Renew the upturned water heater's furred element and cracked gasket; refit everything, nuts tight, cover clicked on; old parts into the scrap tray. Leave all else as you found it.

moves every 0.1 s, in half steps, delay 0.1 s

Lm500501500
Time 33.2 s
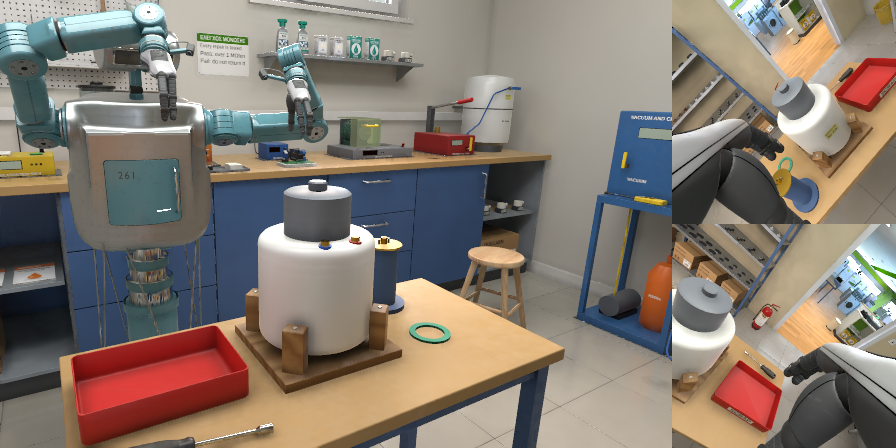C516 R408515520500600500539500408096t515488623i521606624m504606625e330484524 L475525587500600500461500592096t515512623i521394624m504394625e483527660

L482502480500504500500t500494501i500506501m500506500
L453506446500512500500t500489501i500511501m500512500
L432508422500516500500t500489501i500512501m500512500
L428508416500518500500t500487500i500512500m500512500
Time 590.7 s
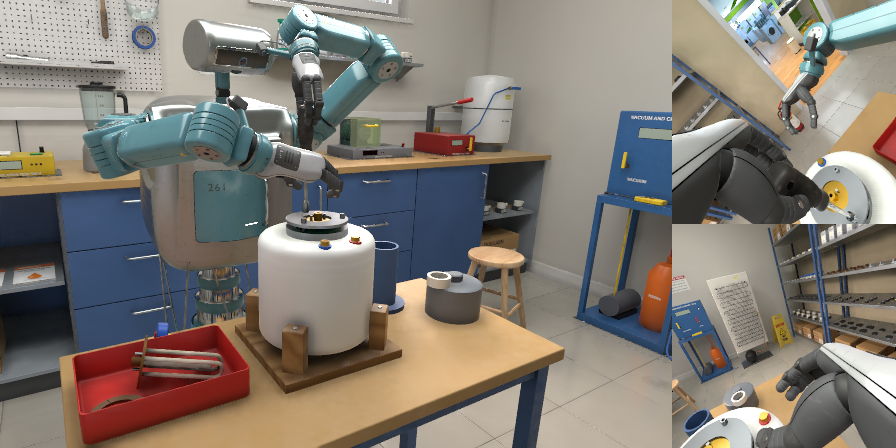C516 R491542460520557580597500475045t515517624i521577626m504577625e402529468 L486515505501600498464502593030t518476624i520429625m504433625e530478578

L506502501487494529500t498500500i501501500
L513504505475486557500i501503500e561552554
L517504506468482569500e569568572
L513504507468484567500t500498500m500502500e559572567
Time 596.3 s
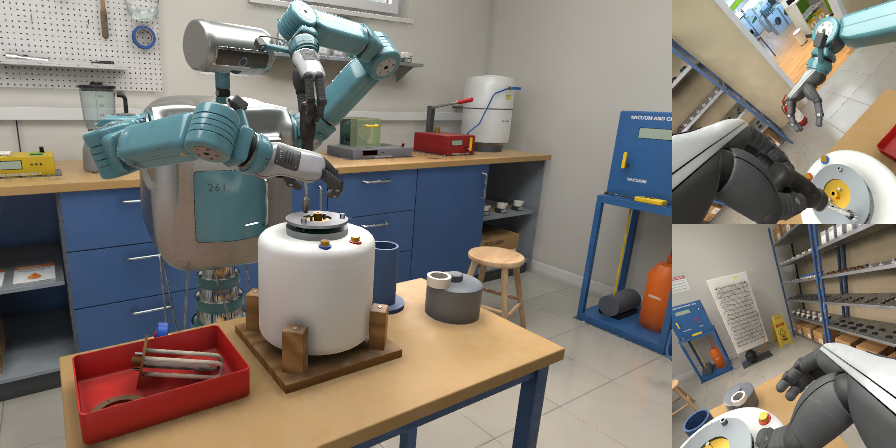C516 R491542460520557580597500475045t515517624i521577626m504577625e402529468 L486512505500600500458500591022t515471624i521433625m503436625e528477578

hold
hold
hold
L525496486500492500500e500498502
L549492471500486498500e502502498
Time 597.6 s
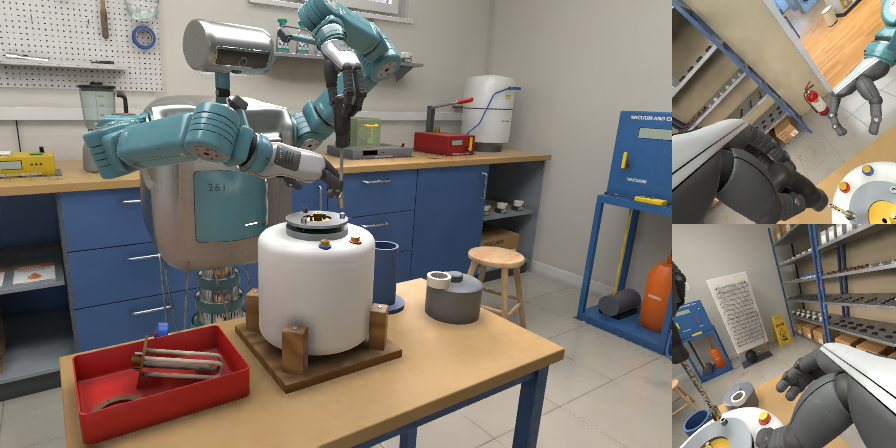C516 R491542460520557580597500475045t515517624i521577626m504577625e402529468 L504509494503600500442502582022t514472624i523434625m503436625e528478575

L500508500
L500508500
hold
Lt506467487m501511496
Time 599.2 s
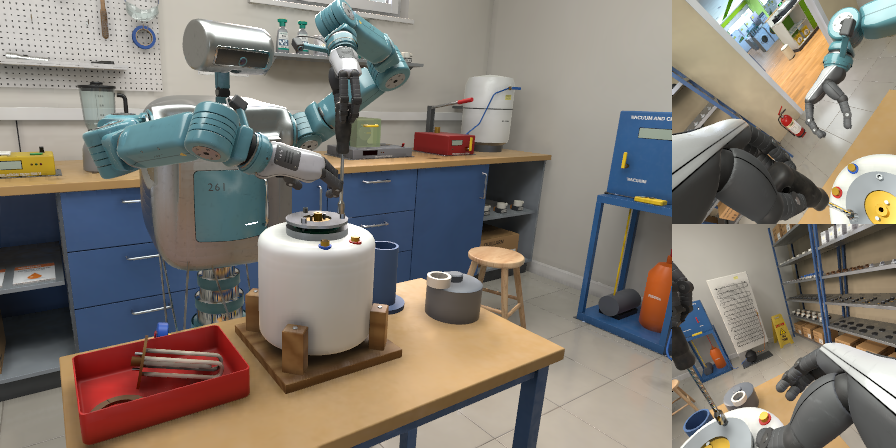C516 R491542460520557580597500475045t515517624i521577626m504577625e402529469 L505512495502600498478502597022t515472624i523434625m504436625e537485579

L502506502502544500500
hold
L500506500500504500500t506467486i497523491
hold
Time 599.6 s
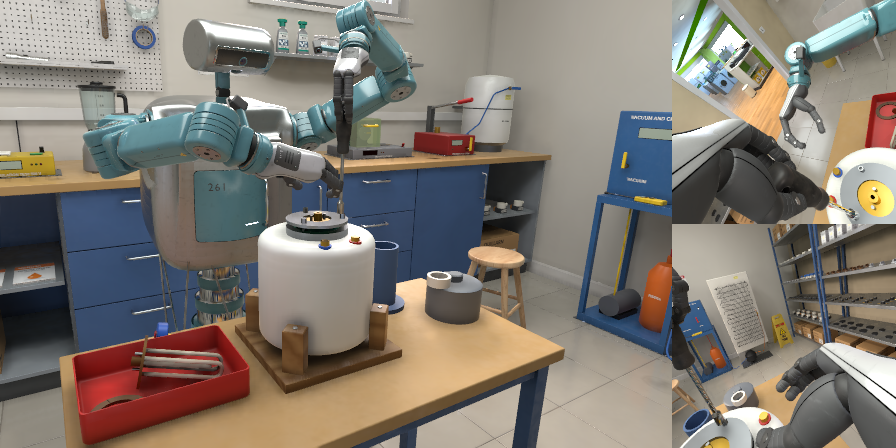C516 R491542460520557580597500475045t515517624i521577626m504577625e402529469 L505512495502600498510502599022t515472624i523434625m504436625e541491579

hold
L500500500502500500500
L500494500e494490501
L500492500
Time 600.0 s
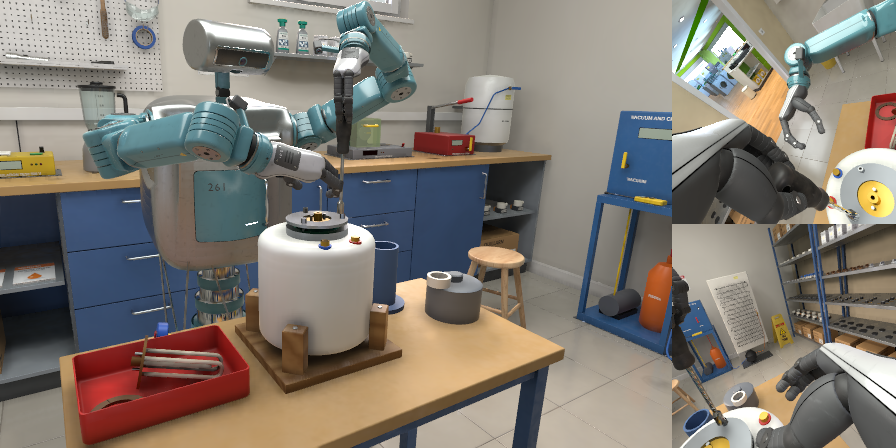C516 R491542460520557580597500475045t515517624i521577626m504577625e402529469 L505512495502600497511502599022t516472624i521434625m504436625e541491579

L500492500
hold
hold
hold
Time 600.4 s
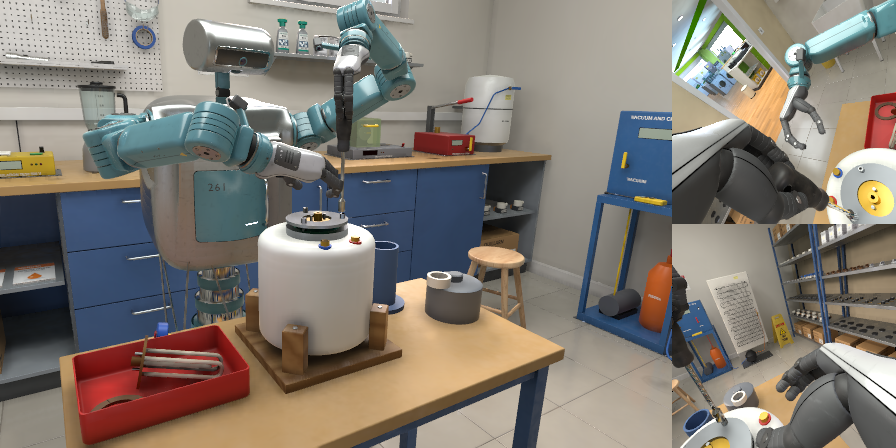C516 R491542460520557580597500475045t515517624i521577626m504577625e402529469 L505511495502600498511502599022t517472624i521434625m504437625e540490579

L500498500
L502498500
L504498498t503467486
hold
hold
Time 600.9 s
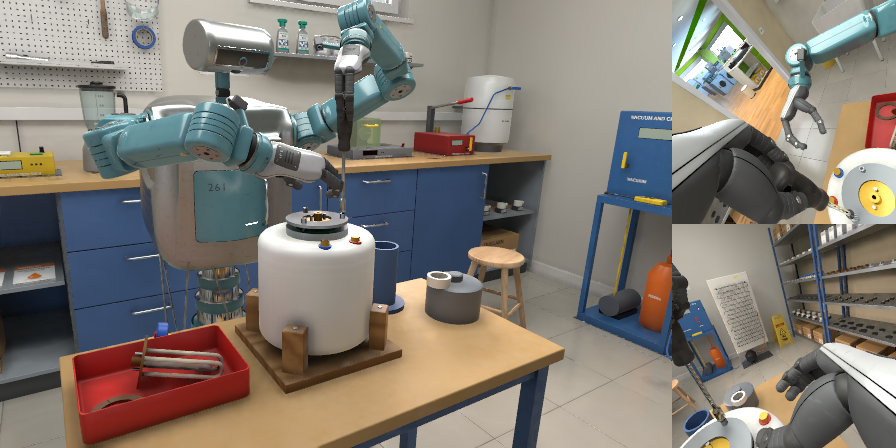C516 R491542460520557580597500475045t515517624i521577626m504577625e402529469 L506511495502600498511502599022t517472624i521434625m504437625e540490579

L500500500
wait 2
L500504500
L500506502
L500508502
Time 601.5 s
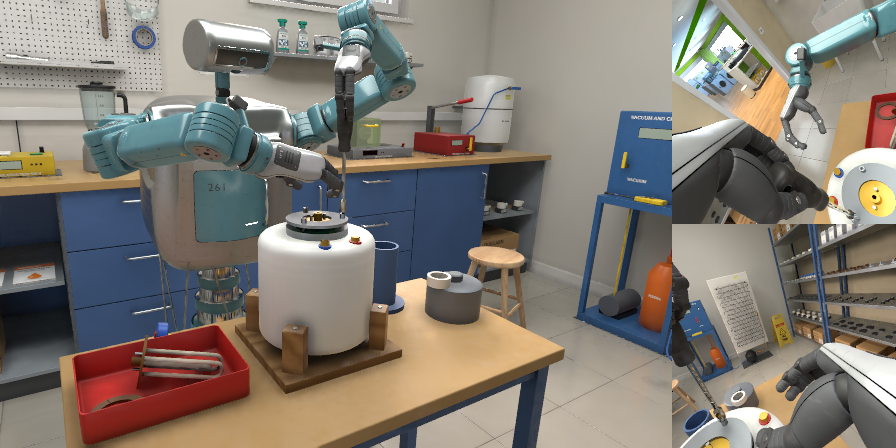C516 R491542460520557580597500475045t515517624i521577626m504577625e402529469 L506512495502600498511502599022t517472624i521434625m504437625e540490579

L500508500500504500500
L502506500500522500500t502467486m501510496
L502506500500544500500
L504506500502560500500
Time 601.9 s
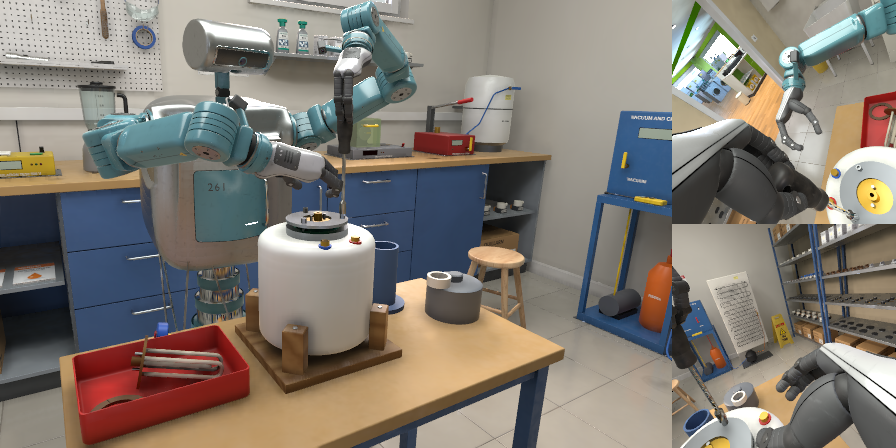C516 R491542460520557580597500475045t515517624i521577626m504577625e402529469 L506512495502600497521502598022t516472624i521434625m504436625e541492579

L504506500502570500500
L502506500502574500500e499524466
L502506500500570500500
L502506500500546500500
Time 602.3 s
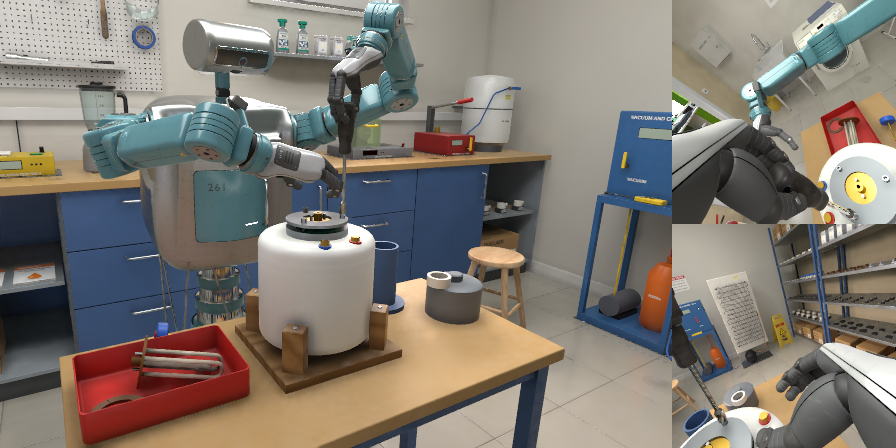C516 R491542460520557580597500475045t515517624i521577626m504577625e402529469 L506513495501600497565502576022t516472624i521434625m504436625e542498574

hold
hold
hold
hold
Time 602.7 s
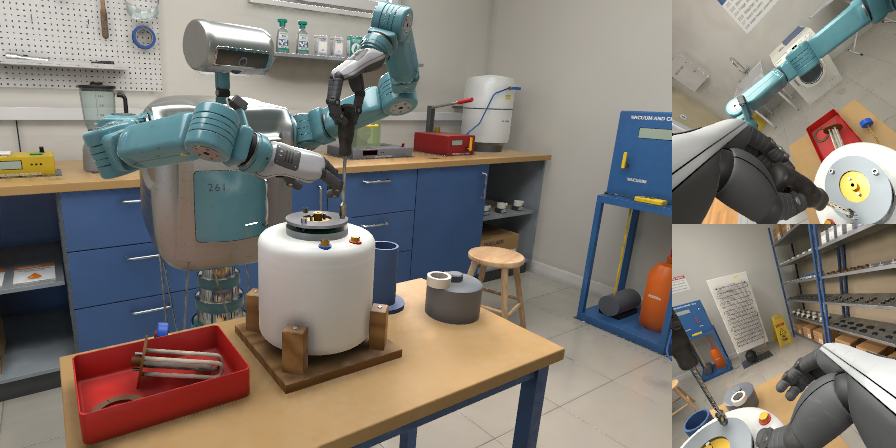C516 R491542460520557580597500475045t515517624i521577626m504577625e402529468 L506513495500600497575502567022t516472624i521434625m504436625e542500570

L500490500500498500500
L498482500500490500500
L498484500502458500500
L498494500502428500500
L496496500500412500500e498464546
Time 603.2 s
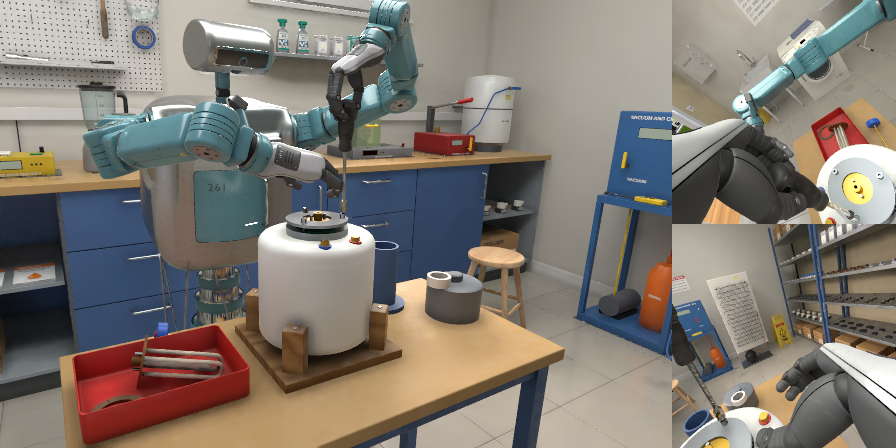C516 R491542459520557580597500475045t515517624i521577626m504577625e402529468 L506511495500600498565501576022t516472624i521434625m504436625e541498572

L496498500498408500500
L496498498498406500500
L496500498498406500500e465444509
L496500496500406500500
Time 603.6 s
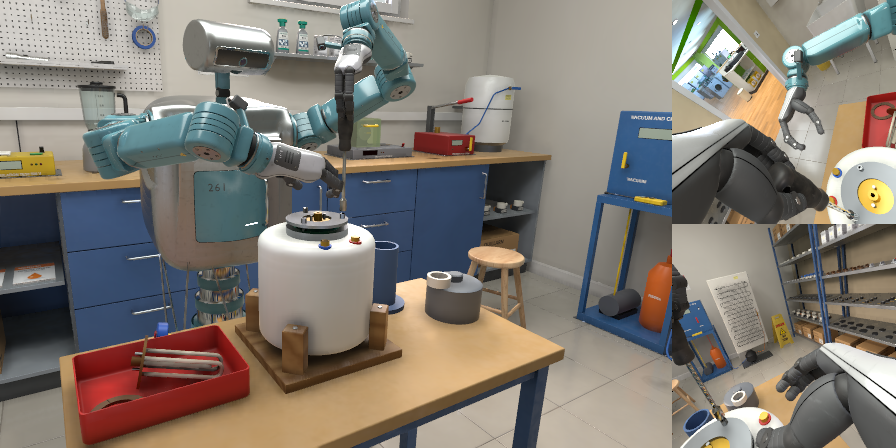C516 R491542460520557580597500475045t515517624i521577626m504577625e402529468 L506511495502600498506502600022t516472624i521434625m504436625e540489579

L498498496500406500500
L498498496498408500500e439448468
L500498496498414500500
L500498498500444500500
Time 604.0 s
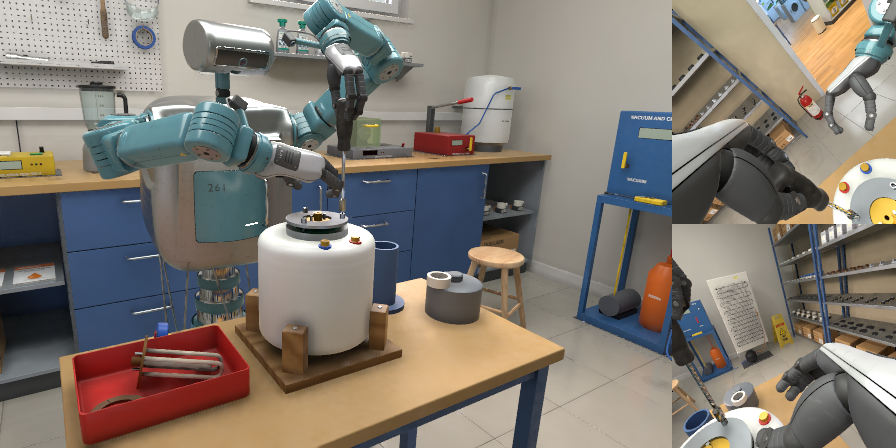C516 R491542459520557580597500475045t515517624i521577626m504577625e402529468 L505511494503600500442502581022t516472624i521434625m504436625e528478576

L500500500500478500500
hold
hold
hold
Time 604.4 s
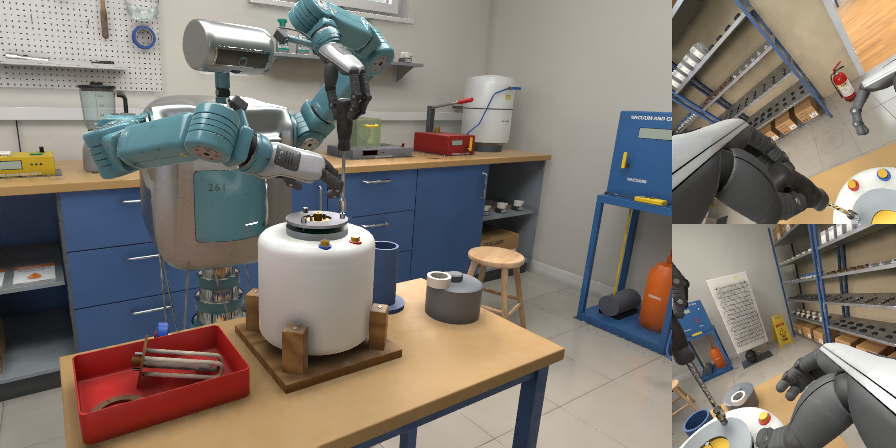C516 R492542460520557580597501475045t515517624i521577626m504577625e402529469 L505511494503600500423502564022t516472624i521434625m504436625e523475572

L498500498
hold
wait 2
L498502500
hold
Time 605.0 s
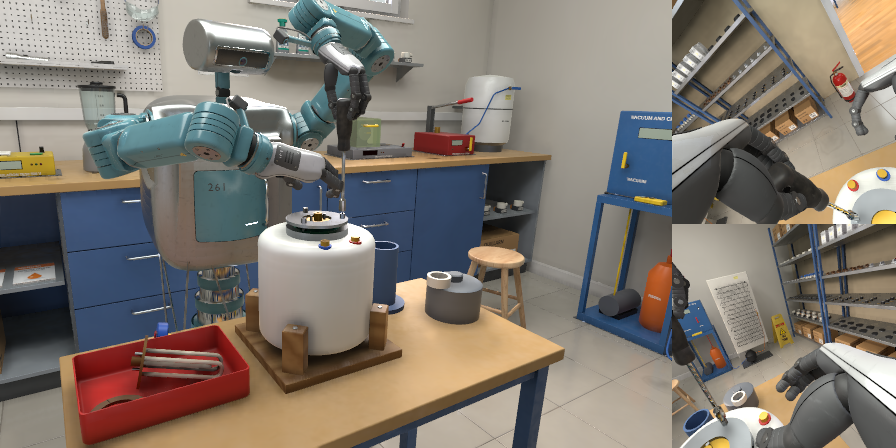C516 R491542460520557580597500475045t515517624i521577626m504577625e402529469 L505511494503600500424502564022t516472624i521434625m504436625e523475572

L500504502
L500504502
L500506500
L500506500
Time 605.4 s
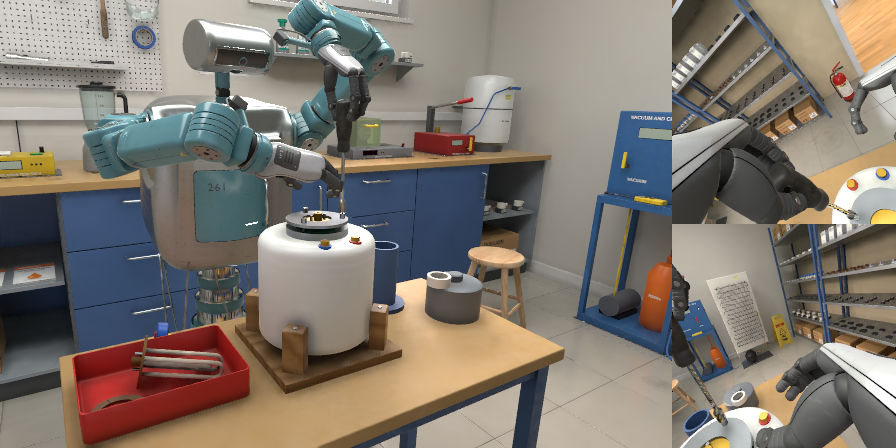C516 R491542460520557580597500475045t515517624i521577626m504577625e402529469 L505512494503600500424502564022t516472624i521434625m504436625e523475572

L500506500500512500500
L500504502500530500500
L500506502500550500500e537522527
L502506502500566500500
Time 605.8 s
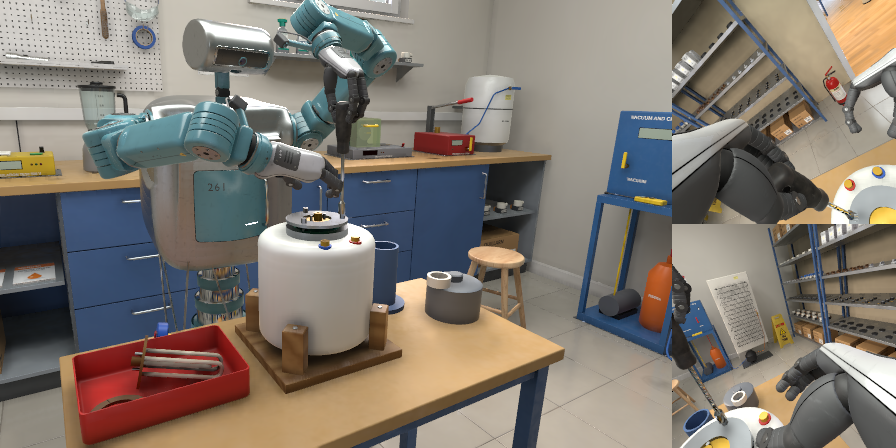C516 R491542460520557580597500475045t515517624i521577626m504577625e402529469 L505512494503600499430502572022t516472624i521434625m504436625e526476573

L502506502502574500500
L504506504502576500500
L504506502500560500500e534534519
L504506500500530500500
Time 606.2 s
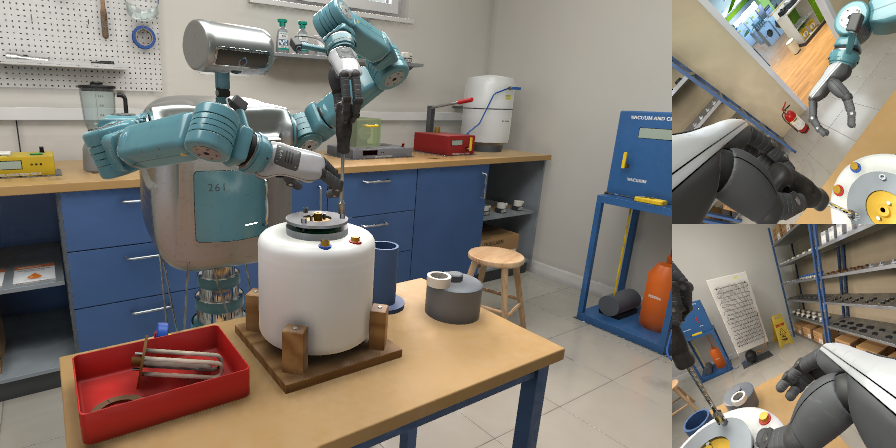C516 R491542460520557580597500475045t515517624i521577626m504577625e402529468 L505512495503600499473502596022t516472624i521434625m504436625e536484579

L500506500
hold
hold
L502500500
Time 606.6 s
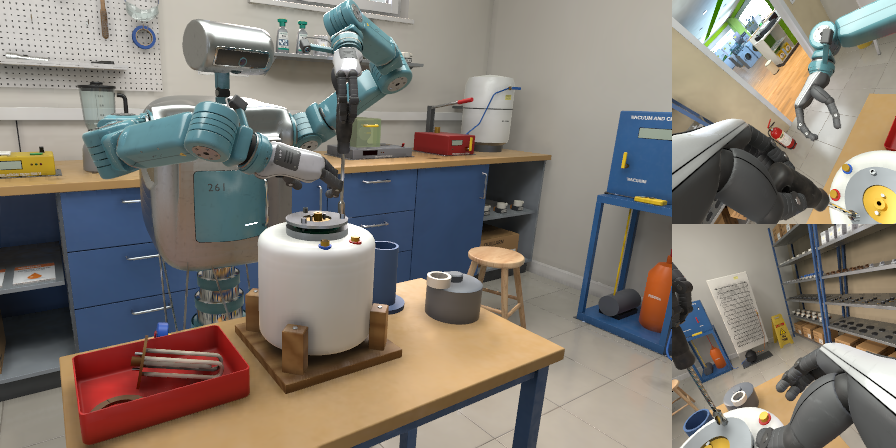C516 R491542460520557580597500475045t515517624i521577626m504577625e402529468 L505512495503600498486502599022t516472624i521434625m504436625e537486580

L502494500
L500492500
L500492500
hold
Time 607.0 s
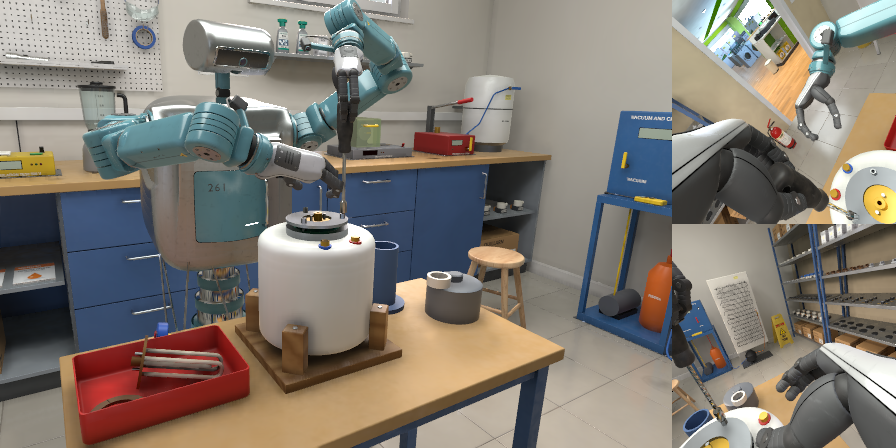C516 R491542459520557580597500475045t515517624i521577626m504577625e402529468 L505512495502600498486502599022t516472624i521434625m504436625e537486580

hold
hold
hold
hold
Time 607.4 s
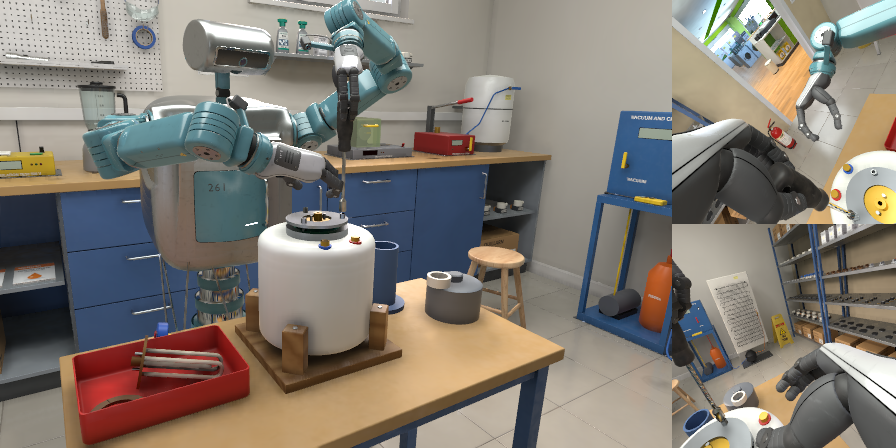C516 R491542460520557580597500475045t515517624i521577626m504577625e402529468 L505511495502600498486502599022t516472624i521434625m504436625e537485580

hold
L502500498
L502502498
L500504500
L500506500
L500506500500504500500
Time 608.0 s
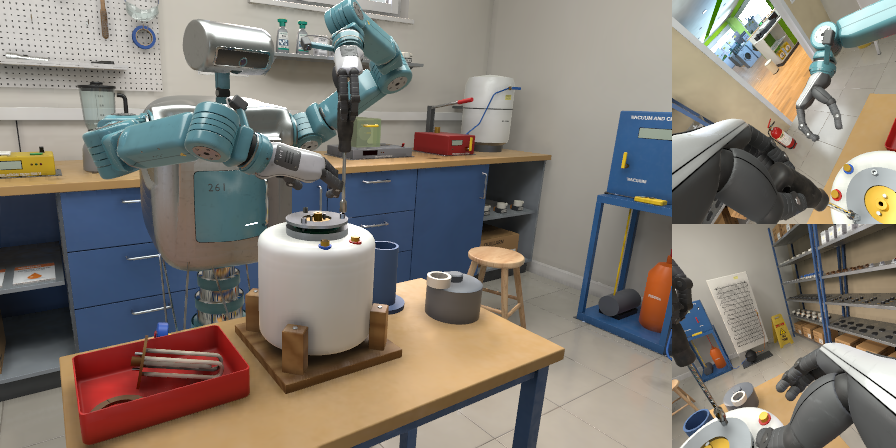C516 R491542460520557580597500475045t515517624i521577626m504577625e402529468 L506512495502600498486502599022t516472624i521434625m504436625e537486580

L502506500500520500500
L502504502500540502500
L502504502500558502500
L502506500500570500500
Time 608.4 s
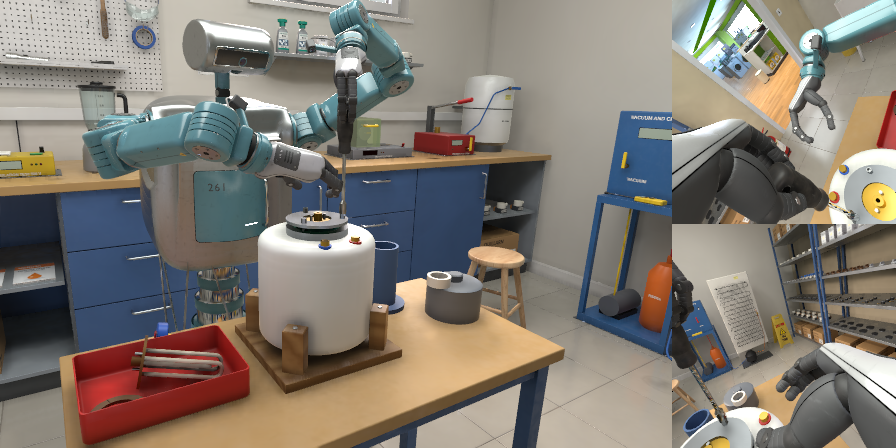C516 R491542460520557580597500475045t515517624i521577626m504577625e402529468 L506512495502600498500502600022t516472624i521434625m504436625e539489580

L504504500500576500500e514536481
L504506500502572500500
L502506500500546500500
L500506498500518500500
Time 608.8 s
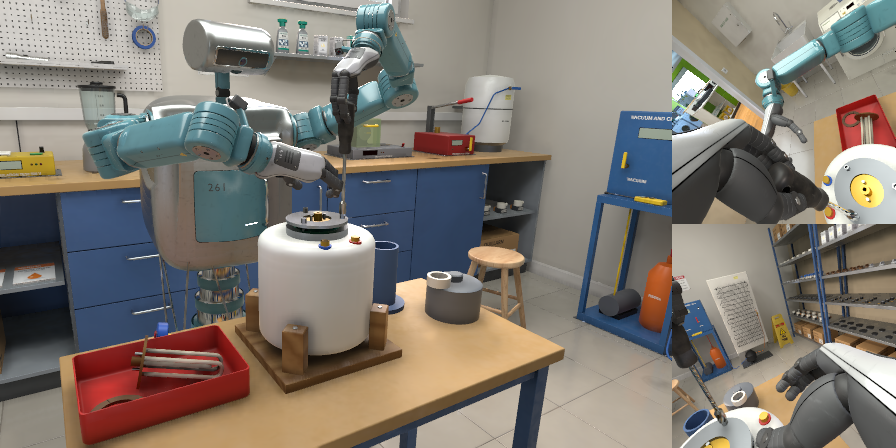C516 R491542460520557579597500475045t515517624i521577626m504577625e402529468 L506512495501600497549502587022t516472624i521434625m504436625e542496576

L500504500
Lt503468487
hold
L500504500502518500500
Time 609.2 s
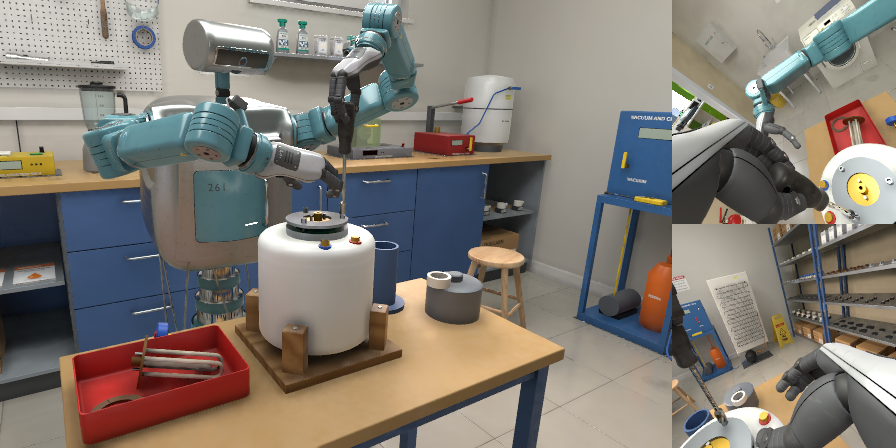C516 R491542460520557580597500475045t515517624i521577626m504577625e402529468 L506512495500600497556503583022t516472624i521434625m504436625e542497575

L502504500502548500500
L504504498502572500500
L502502498500580500500e474510438
L500500498500564500500
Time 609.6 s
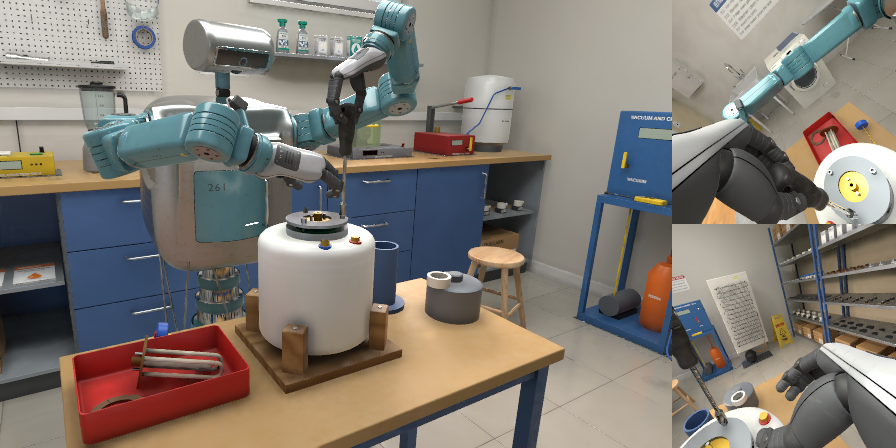C516 R492542459520557580597501475045t515517624i521577626m504577625e402529468 L507513495499600498582502557022t517472624i521433625m504437625e541500569

L500500500500534498500
Lt495467487m500507497
hold
Lt493467487m500506497
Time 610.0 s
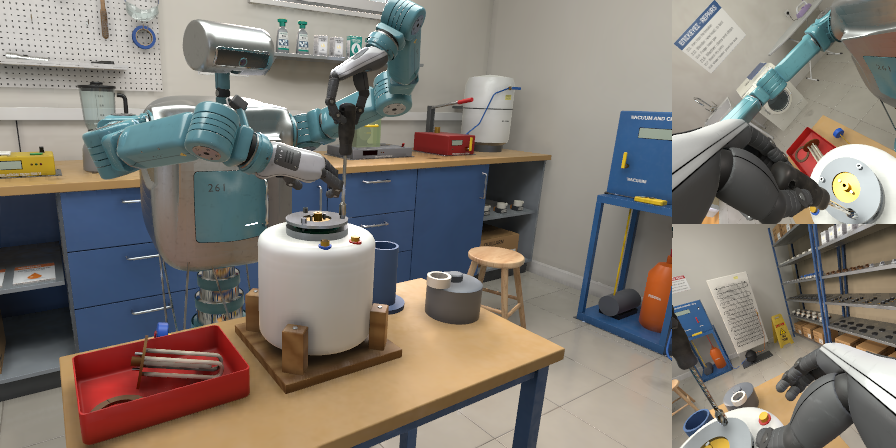C516 R491542460520557580597500475045t515517624i521577626m504577625e402529468 L507513495499600498593502537021t522472624i520433625m504439624e537500562

L500500500500500500500
L500492500500492500500t492468487m501506497
L498486500500476500500
L496484502500448500500t492468487
L496486504498424500500e522478564
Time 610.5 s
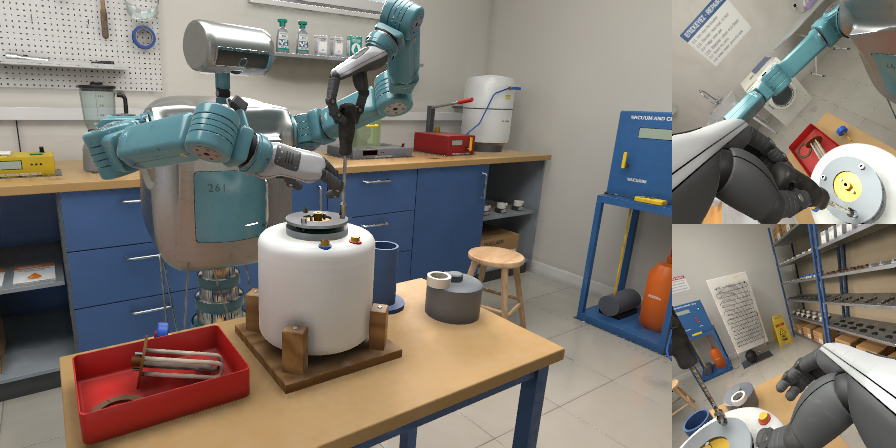C516 R492542459520557580597501475045t515517624i521577626m504577625e402529468 L507513494500600498589501545021t520472625i520433625m504438625e538500564

L496486504498410500500e517470569
L496490502498408500500m501512495e504460560
L496500498500408500500t506470488i499522491e494460543
L498502498500406500500
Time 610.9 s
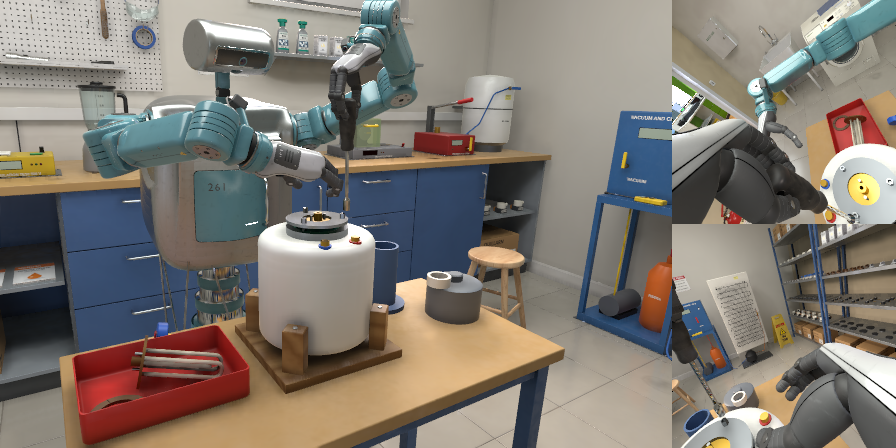C516 R491542460520557580597500475045t515517624i521577626m504577625e402529469 L506511495501600497547502588021t507471624i521435625m504434626e541494576

L498500498500406502500t511469488i499520492m500514494
L498500498498412502500e462448504
L498498498498444500500
Lt510468487m500513495
